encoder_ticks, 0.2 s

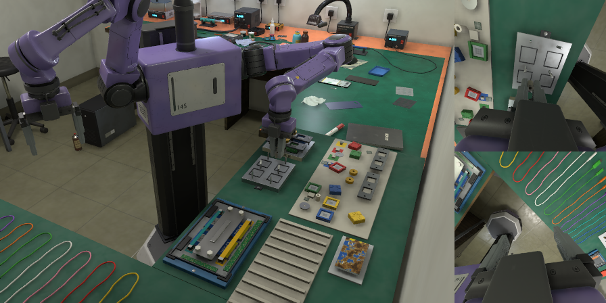R joints 165 -15 -51 105 49 -93 -26, 365 -459 1090, 0 0 -100, 0 -100 0, 94. L joints 110 54 74 130 -51 -100 48, 374 155 881, 0 1 -100, -83 -55 -1, 13. Torso joints 655. Base. Camera 1260 -489 1563, -75 40 -53, 47 88 -1
3926,1881,1466,3241,2605,991,1747,94,3298,2666,2887,3532,1472,911,2598,13,655,0,0,2048

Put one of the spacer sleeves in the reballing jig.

3927,1881,1467,3238,2606,987,1750,94,3302,2597,2896,3565,1472,942,2680,9,653,0,0,2048
